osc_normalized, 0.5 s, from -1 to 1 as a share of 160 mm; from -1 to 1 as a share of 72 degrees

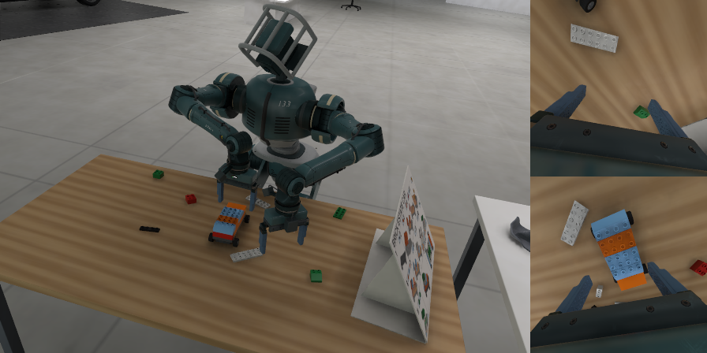R 470 64 110, 1 0 -100, 7 -100 0, 98. L 564 265 92, 0 0 -100, -75 66 0, 110. Base. Camera 1407 548 828, -80 -33 -50, -42 90 7

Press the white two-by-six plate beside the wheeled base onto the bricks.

[-0.840, -0.032, -0.101, -0.001, 0.005, -0.185, -0.99, 0.000, -0.585, -0.121, 0.000, 0.000, 0.000, -1.00, 0.000, 0.000, 0.000]
